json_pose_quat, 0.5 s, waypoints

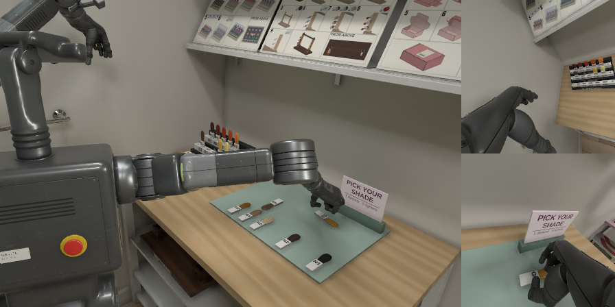R 140 -803 48, 28 -13 -95, -43 -90 0, 16, tips 17 25 107, 17 69 108, 6 43 74, -10 40 66, -21 39 60. L 510 -123 509, 7 -4 -100, -86 50 -8, 96, tips 15 12 123, 21 -106 124, 4 -106 125, -13 -107 122, -28 -104 102. Base. Camera -660 -179 650, 87 -30 -39, -31 -95 3
{"right": {"position": [0.140, -0.803, 0.048], "rotation": [0.036, 0.964, -0.216, 0.152], "gripper": 0.016, "thumb": [0.017, 0.025, 0.107], "index": [0.017, 0.069, 0.108], "middle": [0.006, 0.043, 0.074], "ring": [-0.010, 0.040, 0.066], "little": [-0.021, 0.039, 0.060]}, "left": {"position": [0.510, -0.123, 0.509], "rotation": [0.021, -0.499, 0.865, -0.033], "gripper": 0.096, "thumb": [0.015, 0.012, 0.123], "index": [0.021, -0.106, 0.124], "middle": [0.004, -0.106, 0.125], "ring": [-0.013, -0.107, 0.122], "little": [-0.028, -0.104, 0.102]}, "base": [0.000, 0.000, 0.000]}

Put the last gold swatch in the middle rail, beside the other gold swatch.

{"right": {"position": [0.138, -0.804, 0.037], "rotation": [0.002, 0.983, 0.055, 0.175], "little": [-0.021, 0.039, 0.059]}}
